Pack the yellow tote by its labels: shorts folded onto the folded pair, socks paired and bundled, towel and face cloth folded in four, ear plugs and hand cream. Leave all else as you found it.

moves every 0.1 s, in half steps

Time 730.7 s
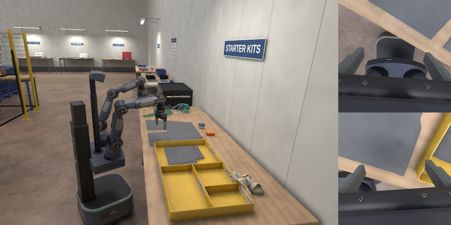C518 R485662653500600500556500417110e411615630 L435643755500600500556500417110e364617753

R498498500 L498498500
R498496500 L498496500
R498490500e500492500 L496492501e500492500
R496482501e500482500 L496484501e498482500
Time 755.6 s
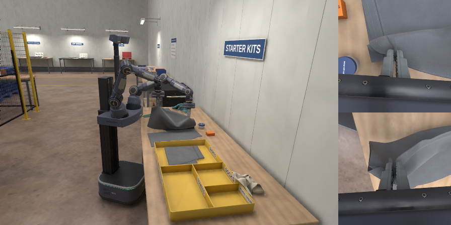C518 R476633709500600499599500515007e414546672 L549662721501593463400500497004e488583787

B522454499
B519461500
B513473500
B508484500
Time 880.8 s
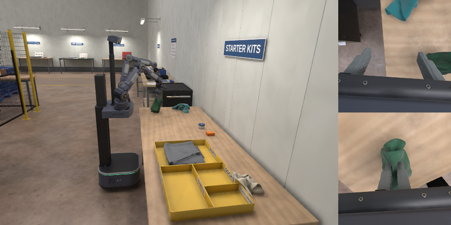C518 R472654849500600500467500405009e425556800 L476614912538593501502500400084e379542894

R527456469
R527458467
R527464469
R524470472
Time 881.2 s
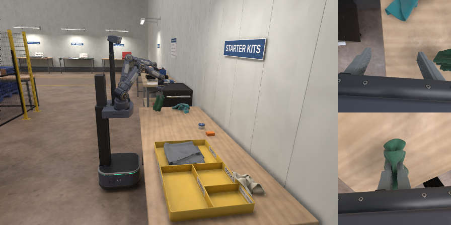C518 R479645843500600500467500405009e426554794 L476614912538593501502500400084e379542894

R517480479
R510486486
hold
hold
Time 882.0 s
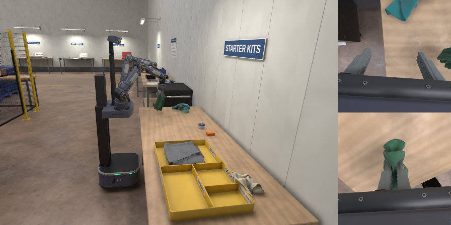C518 R482642840500600500467500405009e426554792 L476614912538593501502500400084e379542894

hold
hold
hold
hold
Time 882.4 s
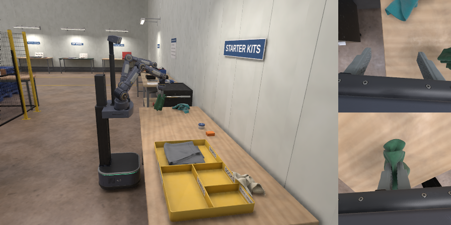C518 R482642840500600500467500405009e426554792 L476614912538593501502500400084e379542894

hold
hold
hold
hold
R499502496502500500500
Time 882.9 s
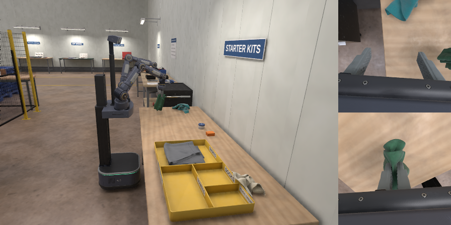C518 R482642840500600500467500405009e426554792 L476614912538593501502500400084e379542894

R499508494504500499500
R501516492506500499500
R500524488508500497500
R501530484512502496500
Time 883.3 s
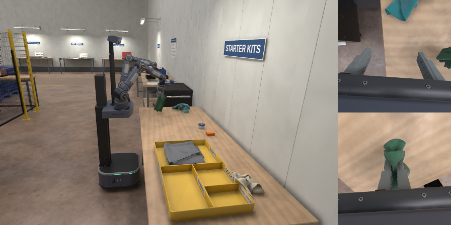C518 R482646838501600504468504405009e427553790 L476614912538593501502500400084e379542894

R503534479515500495500
R503532471515500493500
R502528465513500494500
R501524457512500496500
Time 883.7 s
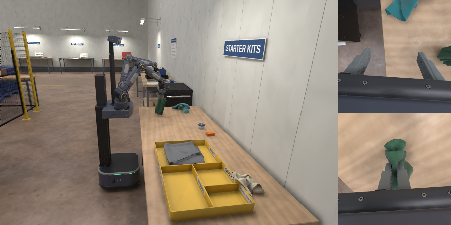C518 R483653833505599514468515407008e428552784 L476614912538593501502500400084e379542894

R499520454510500496500
R496518450510500496500
R493518446510500496500
R496518448512500496500
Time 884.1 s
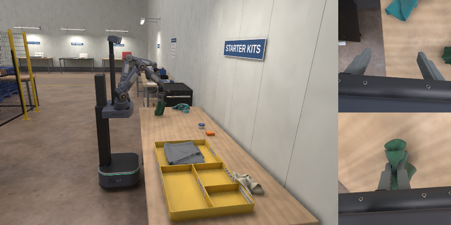C518 R483658822508597522468523408008e429550774 L476614912538593501502500400084e379542894

R496522452512500496500
R495524456510500498500
R495526456510500496500
R495528456512500496500
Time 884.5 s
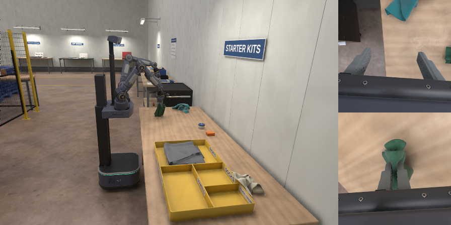C518 R482663812510595529469531410008e431551764 L476614912538593501502500400084e379542894

R495530456512500496500
R497530458512500496500
R495530458512500496500
R493530459512500496500
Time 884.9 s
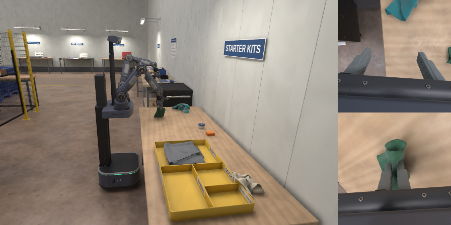C518 R482671803513592537470540413008e435555752 L476614912538593501502500400084e379542894

R496530460512500496500
R495530458512500496500
R495530458512500496500
R495530458512500496500
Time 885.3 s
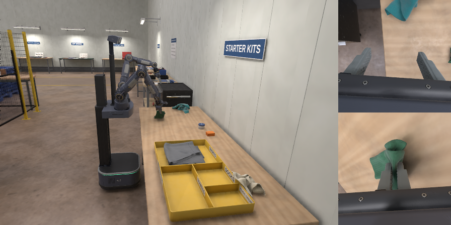C518 R481677794516588545471548417008e437562737 L476614912538593501502500400084e379542894

R495528458512500496500
R495528458512500496500
R496530460512500496500
R498528460512500496500
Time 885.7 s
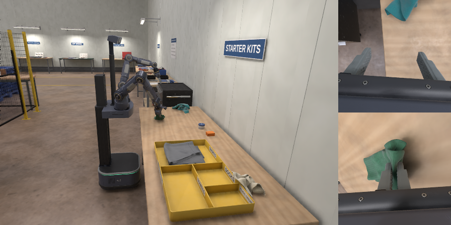C518 R480684785518583552473555421008e437572722 L476614912538593501502500400084e379542894

R496524464510500496500
R495520470508500497500
R496516478506502497500
R497510484504502499500
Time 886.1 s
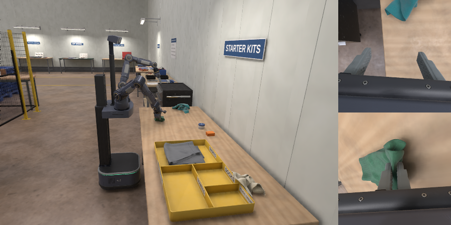C518 R480689778520580557474561425008e434580711 L476614911538593501502500400084e379542894

R498506490504500499500
hold
hold
R498498500
hold
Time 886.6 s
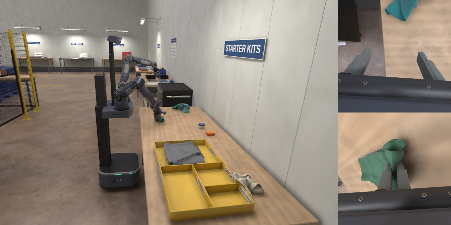C518 R480690777520579558474562426008e433582709 L476614911537593501502500400084e379542894

hold
R498498500500500500497
hold
R498498500500500500505
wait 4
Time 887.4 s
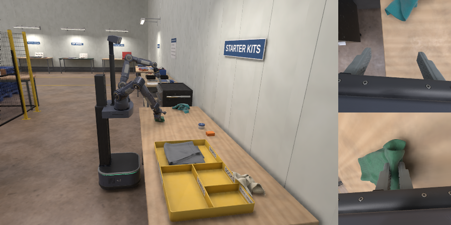C518 R480690777520579558474562426014e433582709 L476614911538593501502500400084e379542894

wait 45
R498500500500500500515
hold
hold
hold
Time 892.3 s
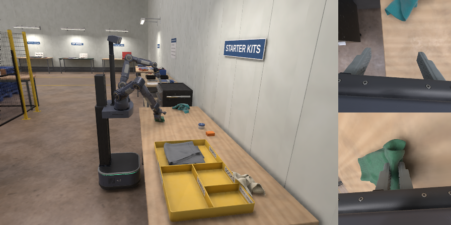C518 R480690777520579558474562426017e433582709 L476614911537593501502500400084e379542894

hold
hold
R498498500500500498515
hold
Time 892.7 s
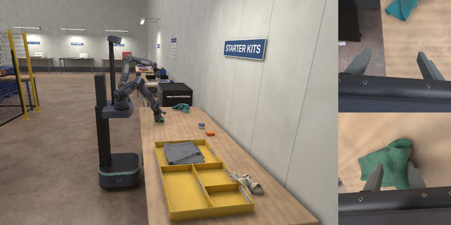C518 R480690777521579558474562426044e433582709 L476614911537593501502500400084e379542894

R498498500500500500500
hold
R498496498498500500506
R496486490494498501500
R493474483490496504506
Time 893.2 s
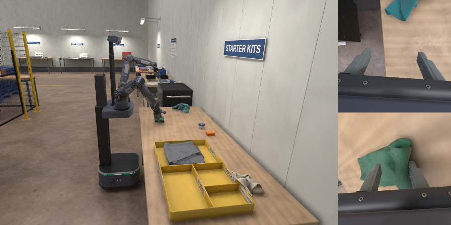C518 R480689776520580557474560424050e433580710 L476614911537593501502500400084e379542894

R488460476488496504500
R487450472488494504505
R488452474488494504500
R491458479486494504507
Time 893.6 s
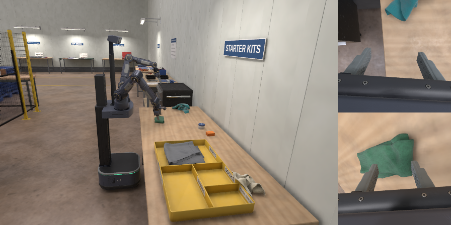C518 R477679770515585550476552418061e427567717 L476614911538593501502500400084e379542894

R494472491483492505500
R496482501478490504507
R497488509478488504500
R498488514476488504506
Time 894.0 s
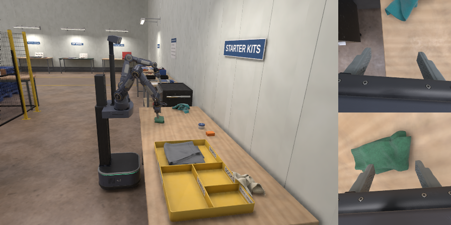C518 R477675770509592538481539410075e427559727 L476614912537593501502500400084e379542894

R500488522476490504500
R499490529476490502507
R500492535476488502500
R503492542478488504507
